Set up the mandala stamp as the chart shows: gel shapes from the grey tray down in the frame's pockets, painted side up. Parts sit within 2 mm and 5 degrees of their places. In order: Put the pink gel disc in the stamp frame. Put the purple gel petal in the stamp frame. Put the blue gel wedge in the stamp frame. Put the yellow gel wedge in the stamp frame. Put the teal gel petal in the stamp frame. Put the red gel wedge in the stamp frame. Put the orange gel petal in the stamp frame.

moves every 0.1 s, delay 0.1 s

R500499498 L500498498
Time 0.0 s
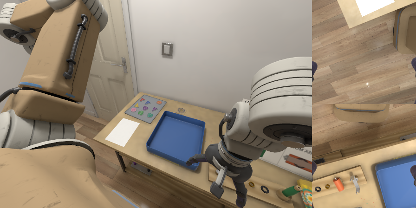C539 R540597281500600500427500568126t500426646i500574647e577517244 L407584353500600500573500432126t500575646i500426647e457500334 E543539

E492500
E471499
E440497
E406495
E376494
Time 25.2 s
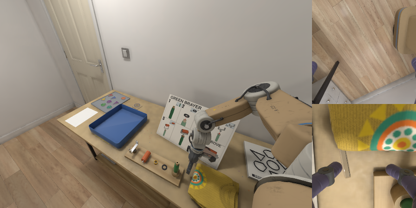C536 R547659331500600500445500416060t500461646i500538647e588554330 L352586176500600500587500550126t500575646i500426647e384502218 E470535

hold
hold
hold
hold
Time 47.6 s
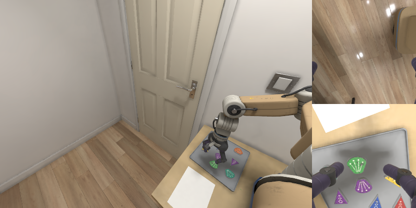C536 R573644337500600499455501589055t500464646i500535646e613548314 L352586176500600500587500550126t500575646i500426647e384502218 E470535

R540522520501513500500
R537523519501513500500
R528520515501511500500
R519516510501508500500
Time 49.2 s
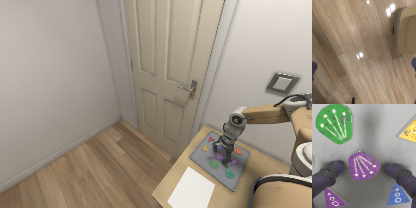C536 R594665348500600500480500598055t500464646i500535646e611554315 L352585176500600500587500550126t500575646i500426647e384502218 E470535

R500500499
hold
Ri500501501
Rt500505500i500496501
hold
Rt500505500i500495500
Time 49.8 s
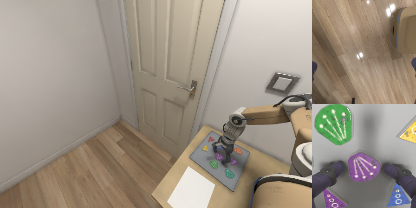C536 R594665349500600500480500598052t500466646i500534647e611555315 L352586176500600500587500550126t500575646i500426647e384502218 E470535

Rt500505500i500495500
Rt500505500i500494500
Rt500505500
Rt500505500
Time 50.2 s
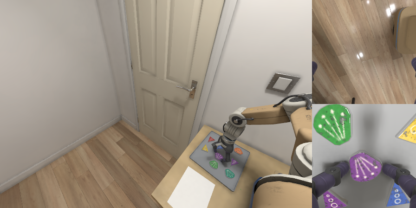C536 R594665349500600501480499598045t500472646i500533647e611554315 L352586176500600500587500550126t500575646i500426647e384502218 E470535

Rt500502500i500496499
Rt500504499i500490498
Rt500507497i500485496
Rt500508497i500485496
Rt500509498i500485497
hold
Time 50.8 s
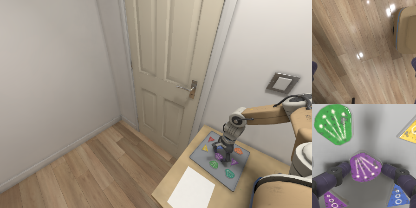C536 R594665348500600500480500598040t500475646i500531646e611555315 L352586176500600500587500550126t500575646i500426647e384502218 E470535

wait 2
R500493499
R500485499
R499474499500499500500
R495466497500498500500
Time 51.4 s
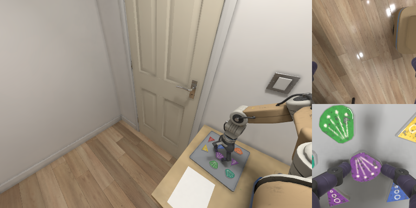C536 R594662348500600500480500598040t500474646i500531646e612553314 L352585176500600500587500550126t500575646i500426647e384502217 E470535

R485464492500497499500
R474467486500496499500
R465472482500495500500
R461476480500495500500
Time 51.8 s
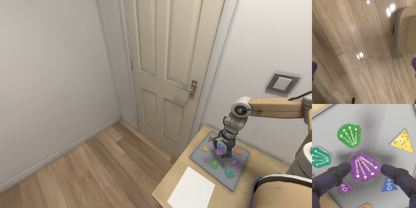C536 R587648345501600501476499597040t500474646i500531646e616549310 L352586176500600500587500550126t500575646i500426647e384502218 E470535

R459480479499496500500e491496512
R459481479499496500500e486495516
R461481479499495500500e483495518
R465483481499495500500
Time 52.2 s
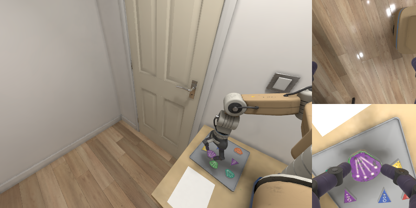C536 R570640336501600501469499595040t500474646i500531646e613548314 L352586176500600500587500550126t500575646i500426647e384502218 E470535

R471486484499496500500
R479490489
R489494493500499501500
hold
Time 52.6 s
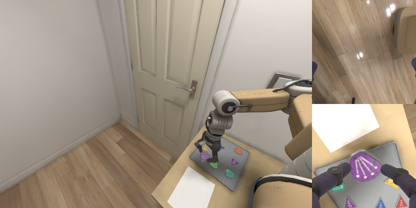C536 R559636331501600500465500594040t500474646i500531646e607546320 L352586176500600500587500550126t500575646i500426647e384502218 E470535

hold
hold
hold
hold
hold
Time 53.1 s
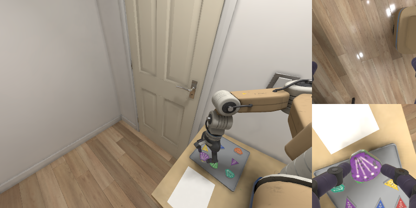C536 R559635330500600500465500594040t500474646i500531646e606546320 L352586176500600500587500550126t500575646i500426647e384502218 E470535

B496499500
B491497500
B487495500
B483494500
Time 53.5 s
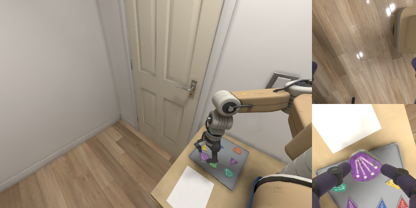C536 R559635330500600500465500594040t500474646i500531646e606546320 L352586176500600500587500550126t500575646i500426647e384502218 E470535

R501499500 B477492500
B472490500
B468489499
B465488499
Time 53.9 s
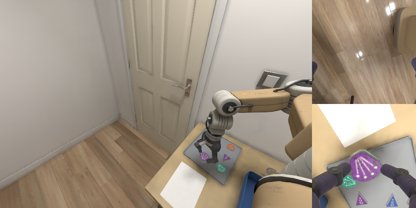C536 R559635330500600500465500594040t500474646i500531646e606546320 L352586176500600500587500550126t500575646i500426647e383502218 E470535

B460486500
B456485500
B452483500
B449482499
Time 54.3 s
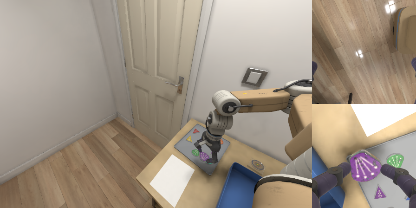C536 R559635330500600500465500594040t500474646i500531646e605546321 L352586176500600500587500550126t500575646i500426647e382502219 E470535

B445481499
B441480499
B439479500
B438478500
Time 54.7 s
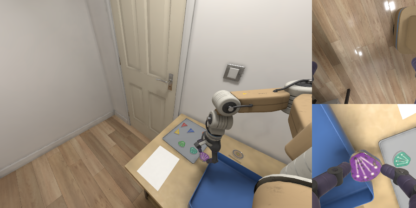C536 R559635330500600500465500594040t500474646i500531646e604546322 L352586176500600500587500550126t500575646i500426647e382502219 E470535

B435477500
B433477499
B429476499
Rt500509497i500488498 B427475499
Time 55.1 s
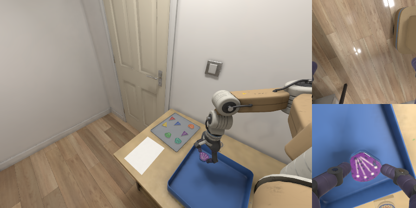C536 R559635330500600500465500594040t500474646i500531646e604546322 L352586176500600500587500550126t500575646i500426647e381502220 E470535

B426474500
B427475500
B426474499
B426474499
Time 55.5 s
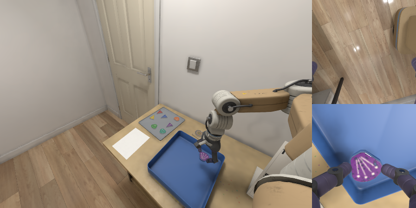C536 R559635331500600501465499594040t500475646i500531647e603546323 L352585176500600500587500550126t500575646i500426647e381502220 E470535

B424473499
B424474500
B425474500
B427475499
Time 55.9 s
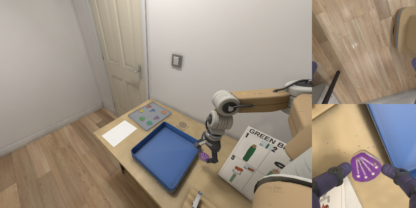C536 R559635330500600501465500594040t500475646i500531647e603546322 L352585176500600500587500550126t500575646i500426647e381502220 E470535

B427475499
B427475499
B429475500
B433476500
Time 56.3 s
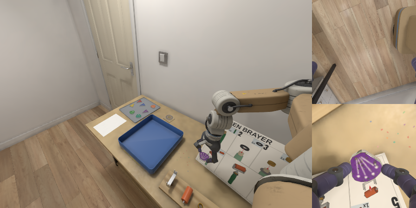C536 R559635330500600500465500594040t500475646i500531647e603546322 L352586176500600500587500550126t500575646i500426647e381502220 E470535

B435477499
B437478499
B438479499
B441480500
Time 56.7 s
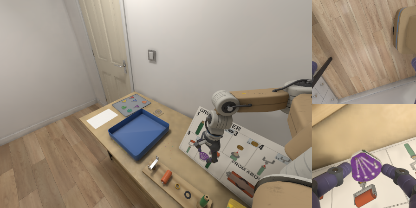C536 R559635330500600500465500594040t500475646i500531647e604546322 L352586176500600499587500550126t500575646i500426647e382502220 E470535

B447481500
B449482500
B452483499
B457485499
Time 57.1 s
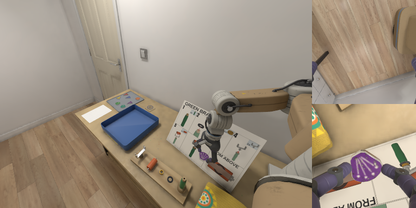C536 R558635331500600500465500594040t500475646i500531647e604546322 L351586176500600500587500550126t500575646i500426647e382502220 E470535

B459486500
B465488500
B469489500
B473491500
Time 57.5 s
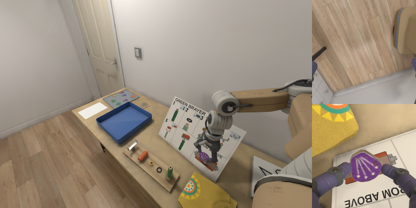C536 R559635331500600500465500594040t500475646i500531647e604546322 L351586176500600500587500550126t500575646i500426647e382502219 E470535

B478493500
B482494499
B486495500
B491497500
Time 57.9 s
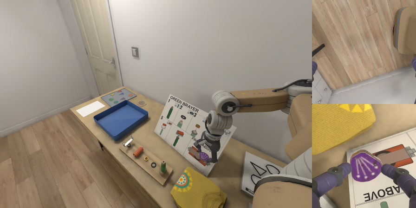C536 R559635331500600500465500594040t500475646i500531647e605546321 L351586176500600500587500550126t500575646i500426647e383502219 E470535

hold
hold
hold
R505501490
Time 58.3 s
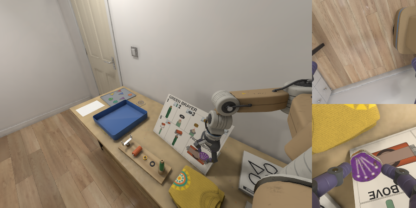C536 R559635331500600500465500594040t500475646i500531647e606546320 L351586176500600500587500550126t500575646i500426647e384502218 E470535

R512503480
R521507470
R527510464
R535512464
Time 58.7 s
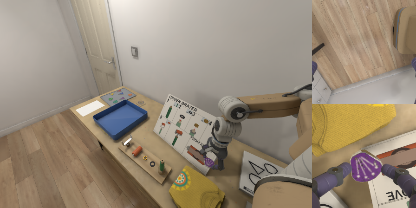C536 R565638322500600501465499594040t500475646i500531647e611547316 L352586176500600500587500550126t500575646i500426647e384502218 E470535

R542512469
R549510477
R552508487
R554507496e522495447 Le500500500
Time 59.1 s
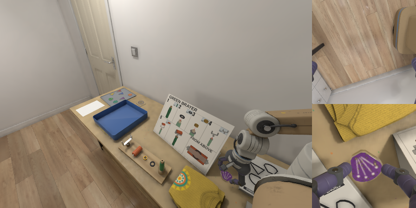C536 R582643311500600501465499594040t500475646i500531647e624547298 L352586176500600500587500550126t500575646i500426647e384502218 E470535

R555507503e515496454
R553506508500499500500e510498468
R553506511e505498480
R553506513e503499487
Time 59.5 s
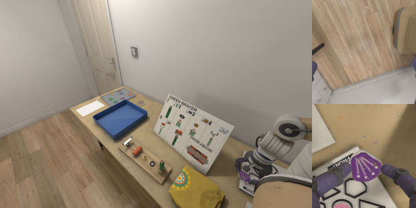C536 R604646313500600500464500593040t500475646i500531647e631545279 L351586177500600500587500550126t500575646i500426647e384502218 E470535

R554507514
R553506515
R552506516
R552506518
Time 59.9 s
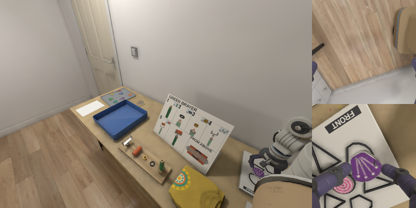C536 R626649319499600500464500593040t500475646i500531647e631545277 L351585177500600500587500550126t500575646i500426647e384502218 E470535

R551508518500500499500
R549510517
R546512516
R535514513
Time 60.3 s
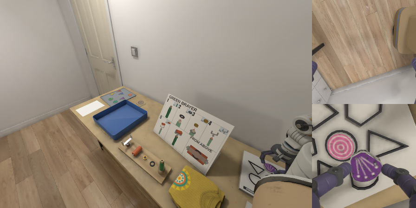C536 R647653326499600499464500593040t500475646i500531647e629546287 L351585176500600500587500550126t500575646i500426647e384502218 E470535

R523515508
R510510503
hold
R500500499
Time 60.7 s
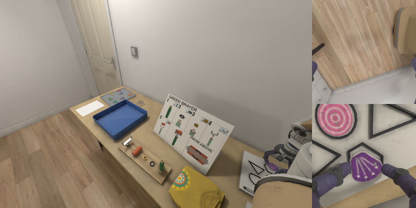C536 R655658329500600499464501593040t500475646i500531647e623550298 L351585176500600500587500550126t500575646i500426647e383502218 E470535

hold
hold
R499502499501499500500
R499505498
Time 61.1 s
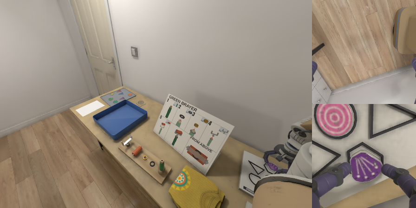C536 R655659330500600500464500593040t500475646i500531647e623550299 L351585176500600500587500550126t500575646i500426647e384502218 E470535

R499505498
R500502499
R500500499
hold
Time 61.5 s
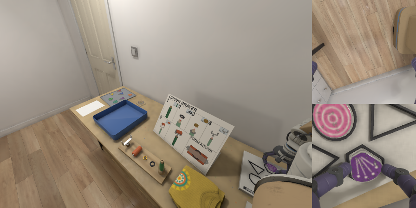C536 R655661329500600500463500593040t500475646i500531647e623551300 L351585176500600500587500550126t500575646i500426647e384502218 E470535

hold
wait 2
R500498499
R500497499
R500498499
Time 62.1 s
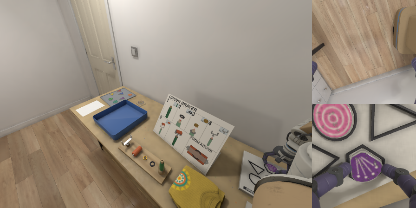C536 R655661329500600500463500593040t500475646i500531647e623551300 L351585176500600500587500550126t500575646i500426647e384502218 E470535

R500499499
hold
hold
R500499499500501500500t500506498i500489498
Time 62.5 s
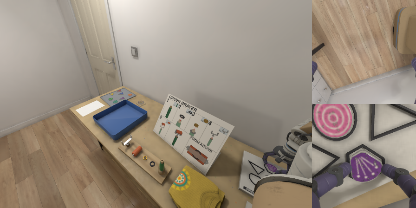C536 R655661329500600500463500593040t500475646i500531647e623551300 L351585176500600500587500550126t500575646i500426647e384502218 E470535

Rt500502499i500496499
Rt500499500i500501500
Rt500497500i500504500
Rt500496500i500505500
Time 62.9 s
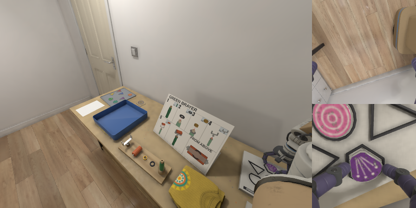C536 R655661329500600500464500593043t500473646i500533647e622551300 L351585176500600500587500550126t500575646i500426647e384502218 E470535

Rt500491500i500505500
Rt500494500i500501500
Ri500498500
hold
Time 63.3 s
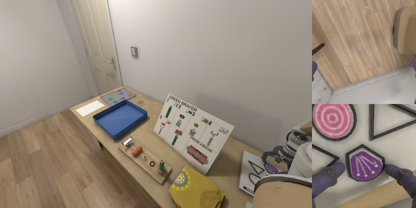C536 R655661329500600500464500593054t500466646i500536647e622551300 L351585176500600500587500550126t500575646i500426647e384502218 E470535

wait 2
R500492499t500505500i500495500
R498485498
R490477495i500495500
R480474491t500501500i500499500
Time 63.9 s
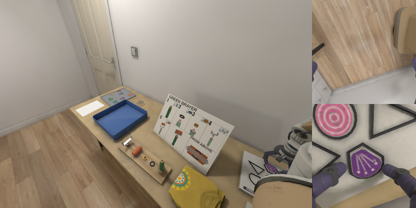C536 R655658329500600501464500593046t500469646i500532647e624550298 L351585176500600500587500550126t500575646i500426647e384502218 E470535

R467478486499499500500t500507498i500488497
R456485483499498500500t500502500i500497500
R451489482t500509499i500487497
R450491482500499501500t500498501i500503501
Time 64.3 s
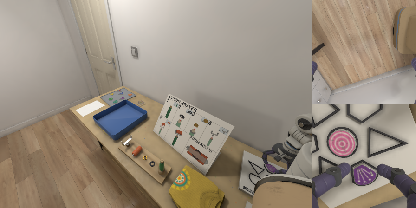C536 R643650325501600500463500593034t500474645i500524645e630545284 L351585176500600500587500550126t500575646i500426647e383502218 E470535

R449493481500499501500
R448493481500499501500t500496501
R448493482499499501500
R449493483499499501500
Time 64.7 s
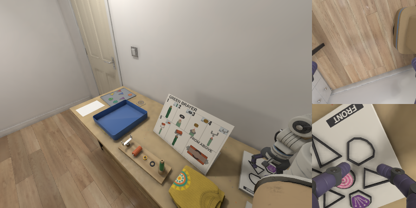C536 R622647318501600501461500592037t500473646i500526646e631543277 L351585177500600500587500550126t500575646i500426647e384502218 E470535

R448493485
R447493487500499501500
R448493490500498501500
R447493493
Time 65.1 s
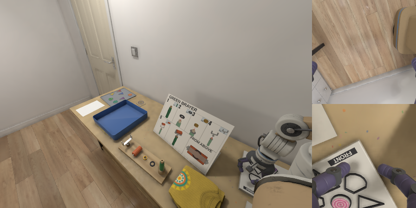C536 R601645312501600500460500592038t500473646i500527646e631543281 L351586177500600500587500550126t500575646i500426647e384502218 E470535

R448493499
R449492505499499501500
R452490514
R455488521500499500500
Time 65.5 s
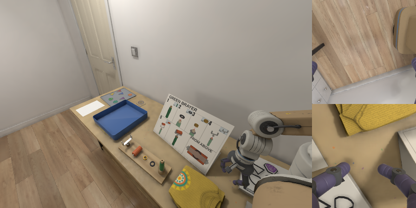C536 R580642312500600500458500591038t500473646i500527646e624547298 L351586176500600500587500550126t500575646i500426647e384502218 E470535

R460487529500499500500
R468487533e470497534
R477489530500499501500e476495523
R485492523
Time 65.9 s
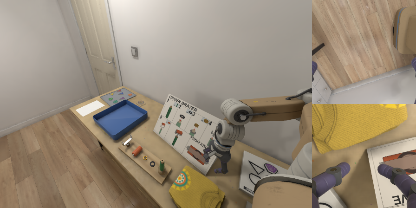C536 R563638322500600500457501590038t500473646i500527646e611549315 L352586176500600500587500550126t500575646i500426647e384502218 E470535

R493496512
hold
hold
hold
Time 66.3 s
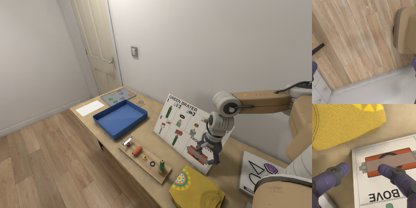C536 R559636329500600500456500590038t500473646i500527646e607547319 L352585176500600500587500550126t500575646i500426647e384502217 E470535

hold
hold
R502499499
hold
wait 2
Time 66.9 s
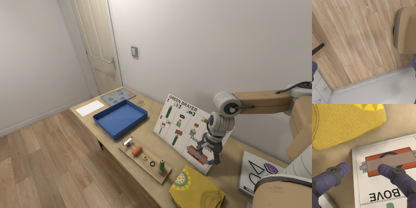C536 R559636329500600500456500590038t500473646i500527646e608547319 L352585176500600500587500550126t500575646i500426647e384502218 E470535

hold
B502501500
B505502500
R500499500 B508503500
B511503501
B514504501
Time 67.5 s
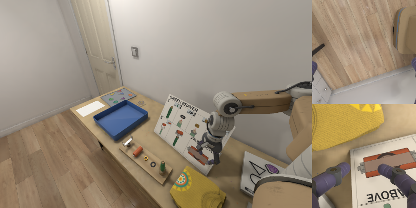C536 R559636329500600500456500590038t500473646i500527646e607548319 L352585176500600500587500550126t500575646i500426647e384502218 E470535

B516505501
B519507501
B522508501
B524508501
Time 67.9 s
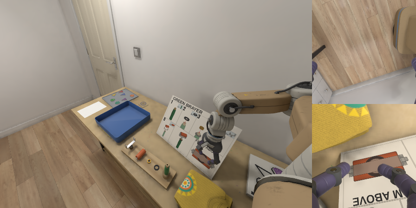C536 R559636329500600500456500590038t500473646i500527646e607548319 L352585176500600500587500550126t500575646i500426647e384502218 E470535

B527509502
B530510502
B532511502
B534511502
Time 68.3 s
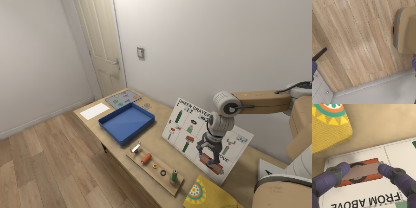C536 R559636329500600500456500590038t500473646i500527646e607548319 L352585176500600500587500550126t500575646i500426647e384502218 E470535

B537512502
B539513502
B540513502
B543514502
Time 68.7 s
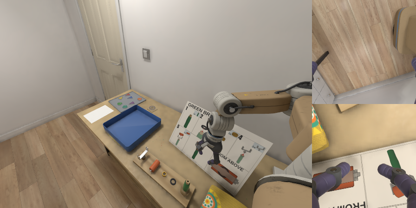C536 R559636329500600500456500590038t500473646i500527646e607548319 L352585176500600500587500550126t500575646i500426647e384502218 E470535

B544515502
B546516502
B547516503
B548516503
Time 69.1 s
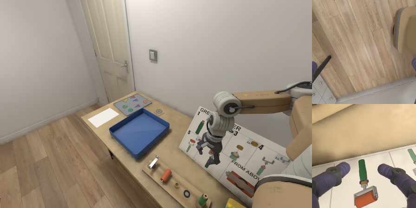C536 R559636329500600500456500590038t500473646i500527646e607548319 L352585176500600500587500550126t500575646i500426647e384502218 E470535

B550517503
B552517502
B553518503
B553518503
